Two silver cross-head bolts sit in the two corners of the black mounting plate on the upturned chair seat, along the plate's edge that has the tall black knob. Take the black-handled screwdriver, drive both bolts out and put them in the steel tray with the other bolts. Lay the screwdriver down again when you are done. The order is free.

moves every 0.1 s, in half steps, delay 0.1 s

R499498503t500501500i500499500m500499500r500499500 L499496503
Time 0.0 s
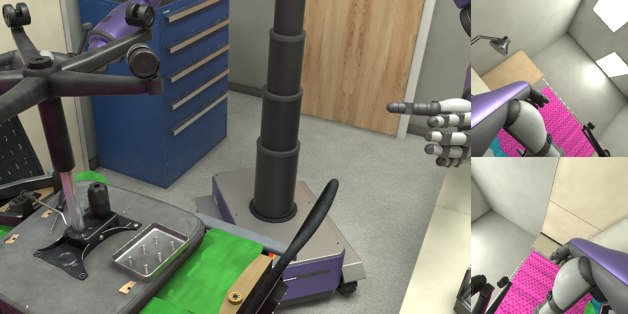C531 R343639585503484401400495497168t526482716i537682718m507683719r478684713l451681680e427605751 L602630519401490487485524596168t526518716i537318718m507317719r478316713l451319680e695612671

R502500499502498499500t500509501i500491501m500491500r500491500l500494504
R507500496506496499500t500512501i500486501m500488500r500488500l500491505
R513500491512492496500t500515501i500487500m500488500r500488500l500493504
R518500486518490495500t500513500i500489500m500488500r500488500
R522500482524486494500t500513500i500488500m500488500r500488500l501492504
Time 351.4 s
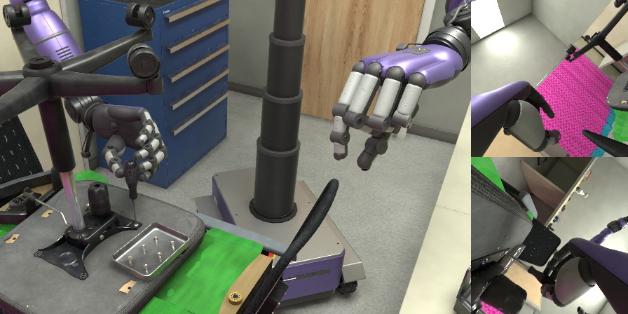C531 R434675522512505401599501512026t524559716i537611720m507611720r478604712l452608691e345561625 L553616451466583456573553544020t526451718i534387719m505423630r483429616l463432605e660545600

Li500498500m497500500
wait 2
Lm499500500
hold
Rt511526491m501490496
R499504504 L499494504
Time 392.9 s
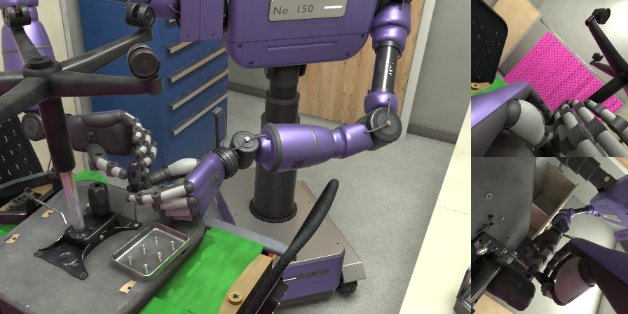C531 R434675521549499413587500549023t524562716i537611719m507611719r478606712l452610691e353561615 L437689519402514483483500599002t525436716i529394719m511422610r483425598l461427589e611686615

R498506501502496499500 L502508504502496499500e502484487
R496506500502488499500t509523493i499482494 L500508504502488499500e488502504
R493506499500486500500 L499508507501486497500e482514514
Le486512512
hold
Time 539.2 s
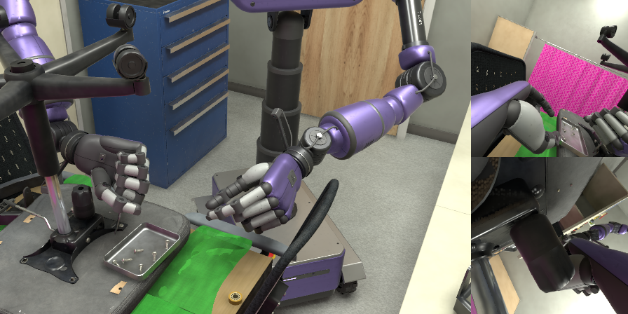C531 R439675492536480409589537527000t561613679i537573611m510570612r483566602l461565596e343580619 L489693508411541480487519597025t526454717i536382720m503424630r482429615l463431604e641655632

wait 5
Ri499500500
hold
hold
hold
R496496500501504497500
R491496496502508495500
R488494495503510494500
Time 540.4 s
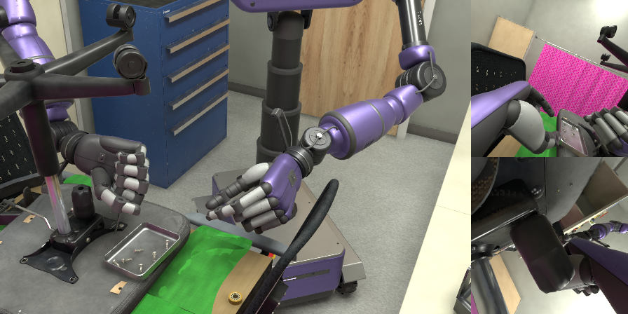C531 R438674491533480408590535525000t561613679i536574611m510570612r483566602l461565596e343580620 L489693508411541480487519597025t526454717i536382720m503424630r482429615l463431604e641655632

R484494495505514493500
R477492492506518490500
R474492489505522488500
R473492487507524487500i501500501
R472494490507524487500
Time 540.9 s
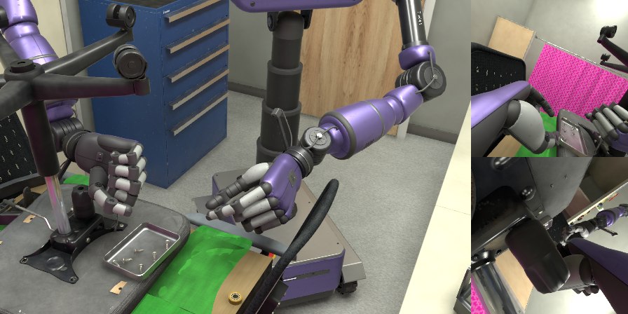C531 R431673487515483403596525510000t561613679i536574611m510570612r483566602l461565596e342579620 L489693508411541480487519597025t526454717i536382720m503424630r482429615l463431604e641655632

R469494494507524487500
R469494496506524486500
R469496496506524486500
R470498495507524487500
R469498496505524488500
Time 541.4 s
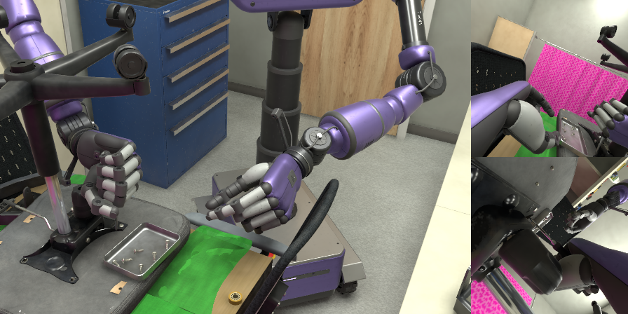C531 R421673484491489401599513490000t561613679i537574611m510570612r483566602l461565596e342579620 L489693508411541480487519597025t526454717i536382720m503424630r482429615l463431604e641655632

R470498500505522488500
R480498501502514492500i499499500
R494496501501506497500
R499498503
hold
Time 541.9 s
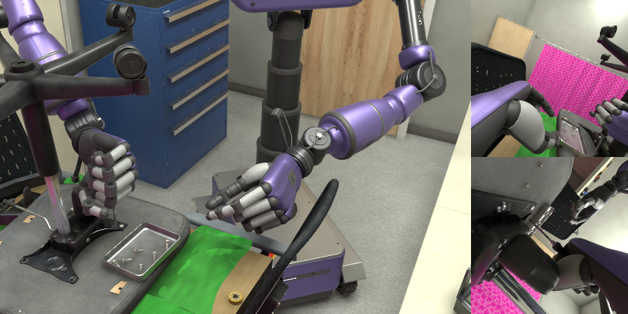C531 R416673484480493402597508479000t561613679i536573611m510570612r483566602l461565596e342579620 L489693508411541480487519597025t526454717i536382720m503424630r482429615l463431604e641655632

hold
hold
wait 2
Ri501500500
hold
hold
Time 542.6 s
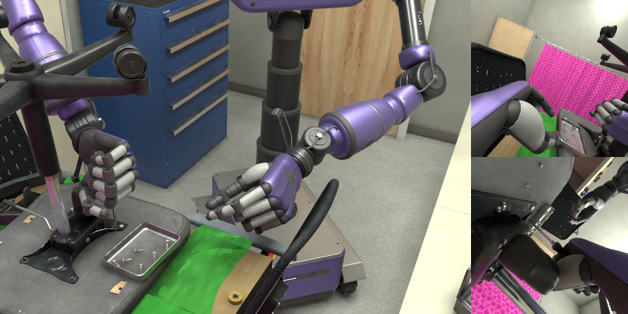C531 R416673484480492402597508479000t561613679i536573611m510570612r483566602l461565596e342579620 L489693508411541480487519597025t526454717i536382720m503424630r482429615l463431604e641655632

hold
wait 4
Ri499500500
hold
hold
hold
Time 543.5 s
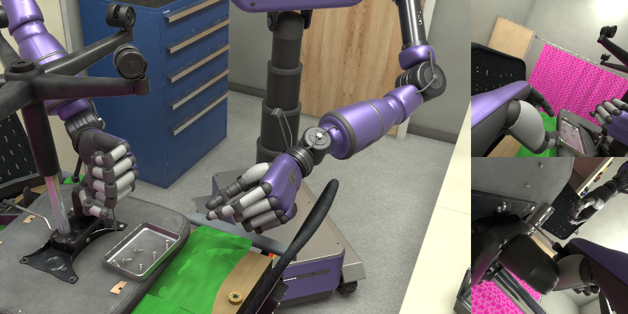C531 R416673484480492402597508479000t561613679i536573611m510570612r483566602l461565596e342579620 L489693508411541480487519597025t526454717i536382720m503424630r482429615l463431604e641655632

hold
hold
hold
hold
Ri501500500
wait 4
R506490503
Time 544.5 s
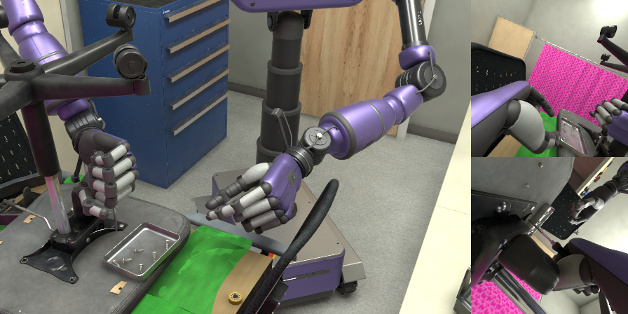C531 R416673484480492402597508479000t561613679i536573611m510570612r483566602l461565596e342579620 L489693508411541480487519597025t526454717i536382720m503424630r482429615l463431604e641655632

R512482505501498497500
R516474505501496497500
R523470506500496500500 L499496503
R536470508499492498500 L492496506502500504500
R549476510498490496500i499500500 L482494512503500510500
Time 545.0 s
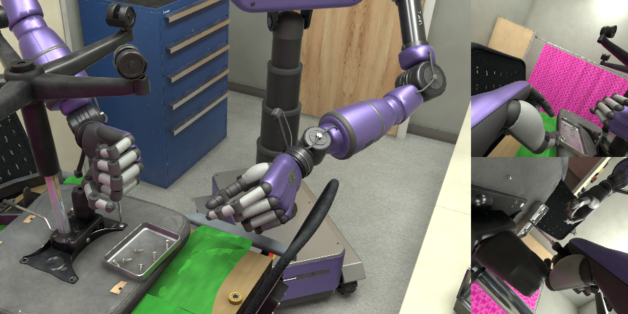C531 R422667485483493402598507483000t561613679i536573611m510570612r483566602l461565596e342575620 L488693508411540480487518597025t526454717i536382720m503424630r482429615l463431604e641655632

R556484511498488496500 L466494518504502516500
R558492512497488499500 L458494523507502521500
R558500512497488499500 L452492525509500525500
R558506512498488496500 L448490530510498527500
R558508512498486496500 L446492531510498527500
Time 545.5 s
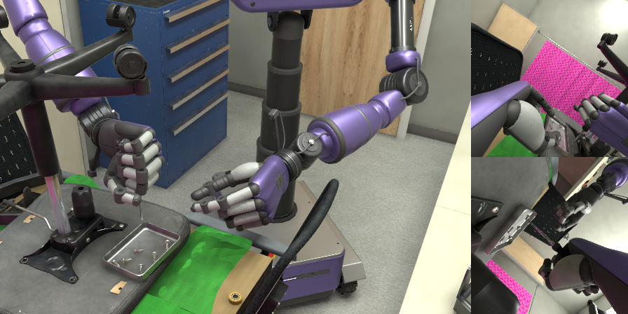C531 R438666487492491401600505492000t561613679i536574611m510570612r483566602l461565596e343582620 L476690514404523485487508599025t526454717i536382720m503424630r482429615l463431604e628664642

R558510512499486498500 L447492528509498525500
R560510511501486497500i501500500 L458494523507498521500
R556510511500486496500 L468494517505498518500
R534506509 L483496511503498510500
hold
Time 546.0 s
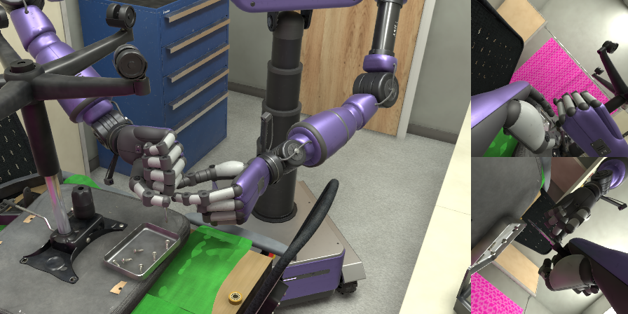C531 R453669489501489401600502501000t561613679i536574611m510570612r483566602l461565596e345593620 L466688519401507487487501599025t526454717i536382720m503424630r482429615l463431604e612670652

hold
hold
R499498503501498502500
hold
hold
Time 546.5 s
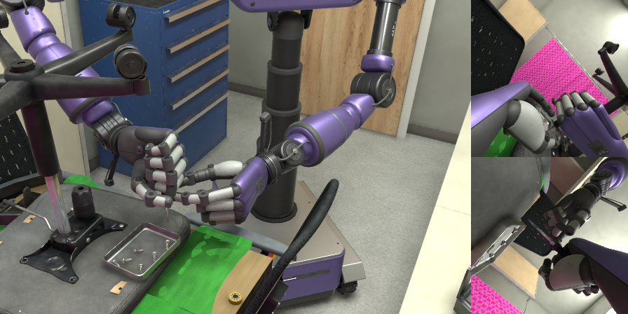C531 R453669489503489401600503502000t561613679i536574611m510570612r483566602l461565596e345592620 L466687519401507487486500599025t526454717i536382720m503424630r482429615l463431604e612671653

L501496502
hold
hold
Ri499500500
hold
hold
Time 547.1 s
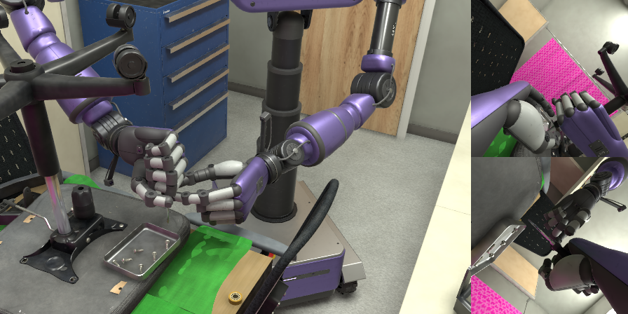C531 R453669489503490401600503502000t561613679i536574611m510570612r483566602l461565596e345592620 L466687519401507487486500599025t526454717i536382720m503424630r482429615l463431604e612671653

hold
R499490503 L496498502t500497500i499499499
R499480503 L493498499t500489500i499507500
R499476503i501499500 L485498497t500489500i499506500
R499478503 L480498497t500496500
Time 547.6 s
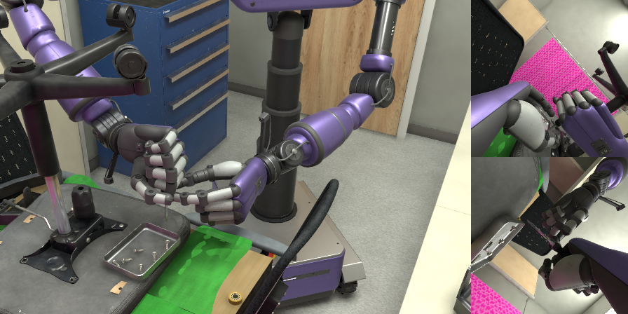C531 R453666489503490401600503502000t561613679i536574611m510570612r483566602l461565596e344589620 L464687518401507487487500599015t526446717i536383720m503425629r482429615l463431604e610670652

R499486503 L477500494t500497500i499508499m500499501
L477500494
L480500497t500497500i499508499
L488500499502498499500i499507499
L494498501t500501500i498496499
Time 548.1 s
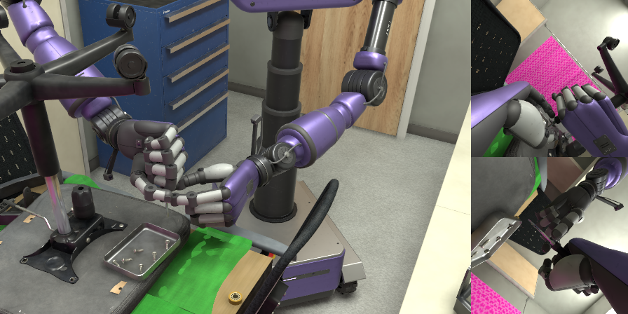C531 R453665489503490401600503502000t561613679i536573611m510570612r483566602l461565596e344588620 L459688516401507487487500599009t526442717i536388720m503425629r482429615l463431604e603668651

Lt500494498i499503498m500498499r500500498l501500498
Lt500499500i498498500m500499501r501500500l501500500
Lt500500501i499503501r500500501
Lt500503501i499503501
Li499506500m499499501
Ri499500500 Lt500497499i499499499r500500499
Lt501488497i500507497m500499498r500500496l500500497
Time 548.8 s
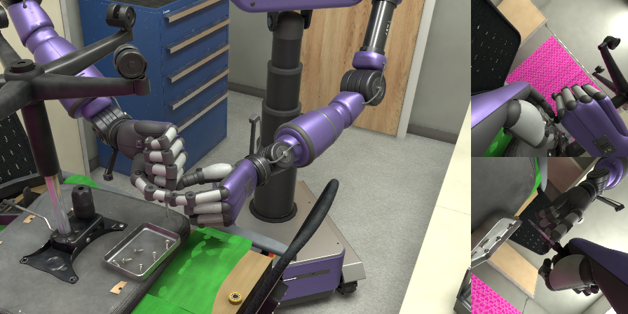C531 R453665489503490401600503502000t561613679i536573611m510570612r483566602l461565596e344588620 L459688516401507487486500599009t526442717i536388720m503425629r482429616l463431604e603668652

Lt500497500i499501499m500499501r500501500l500501500
Lt500500501i498497500r500500501
Lt499502502r500500502
Lt500499501
Ri501500500 Lt500496500i499497500
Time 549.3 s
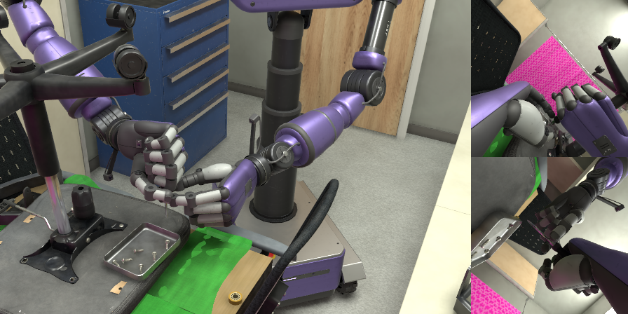C531 R453665489503490401600503502000t561613679i535573611m510570612r483566602l461565596e344588620 L459688516401507486486500599006t526437718i536387719m504424629r482430615l463432604e603668652

Lt500495500
Li499492501
Lt500496500i499493500
Lt500496500i499493500
Lt500496500i499494500
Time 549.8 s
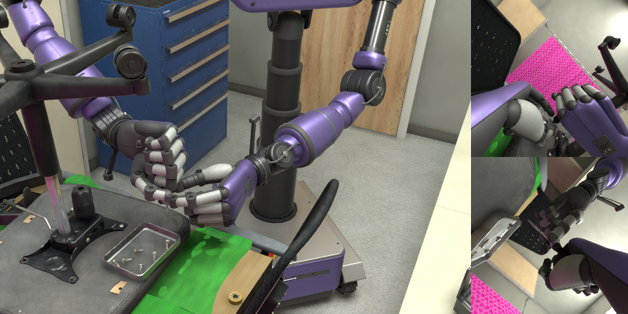C531 R453665489503490401600503502000t561613679i536573611m510570612r483566602l461565596e344588620 L459688516401507486486500599004t527431718i536378719m504424629r482430615l463432604e603668652

Lt500499499
Lt501490496i500509498m499500497r500500497l501499498
Lt502480491i502521495m500501494r500500495l501499495
Lt503475490i503527494m500501494r500500495l502499495
Lt502482493i501518496m500501494r500500495l501499496
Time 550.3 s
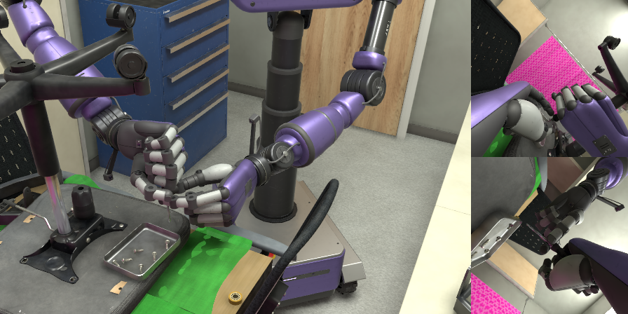C531 R453665489503490401600503502000t561613679i536573611m510570612r483566602l461565596e344588620 L459688516401507486486500599000t527416712i537387717m503425625r482430612l463431600e602668652

Lt501490496i498511497m501500494r500499495l501499496
R499498503 Lt500490496i496512496m503500494r500499495l501499496
Lt501489496i497513496m504500494r500499495l500499496
Li497513496m503500495r500499495l500499496
Ri499501500 Li497514496m502499495r500499495l500499496
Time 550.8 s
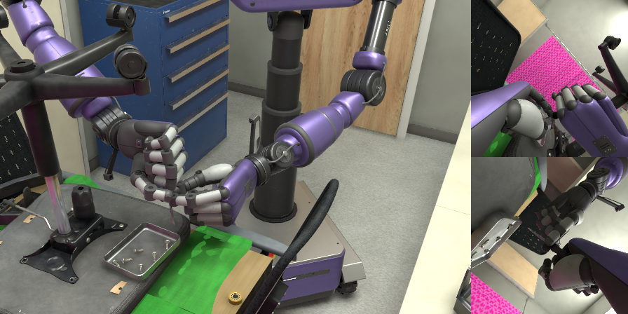C531 R453665489503490401600503502000t561613679i536573611m510570612r483566602l461565596e344588620 L458688516401507486486500599000t527412711i535390716m507425616r483429604l463429594e603668651

Lt502490496i497513496m502498496r500499496l500499496
Lt502496499i497507498m502499496r500499496l500499496
R499492503 Lt502501501i498500500m502498496r499498496l500499497
R499488503 Lt503498500i499503500m501498498r499498498l500498498
R499484503 Lt502493498i500506499m501498499r499497499l500499500
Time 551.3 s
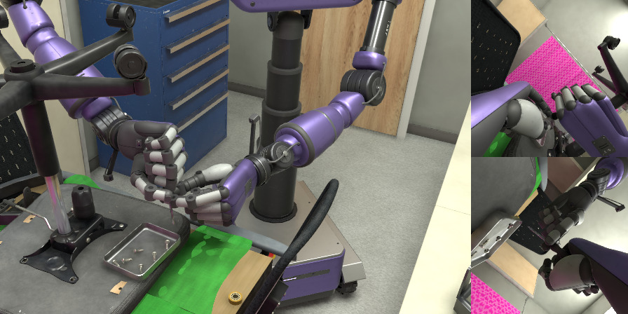C531 R453664489502489401600503502000t561614679i535574611m510570612r483566602l461565596e344587620 L458688516401507487486500599000t526414713i530390717m510423609r483427597l462427588e602668652

R499484503i501500499 Lt500490496i500510497r499497500
R499484503 Lt500488495i501511496m500499501
R499486503i501499499m500501499 Lt500487494i501513496m501500501
R499490503
L504500503t499488495i500511497
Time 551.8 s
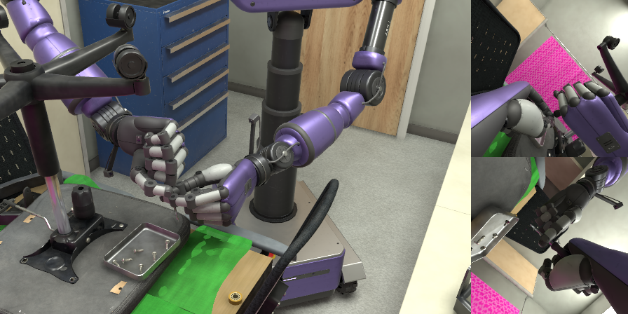C531 R453661489502489401600503502000t561613679i537574611m510570612r483566602l461565596e343585620 L458687516401507487487500599000t527409711i530396715m511421609r482425598l461427588e602668651

Li500511497
hold
Ri499500500 Lt499488495i501512496
R497492504 Lt499487495i502513496
R497488504m499501499
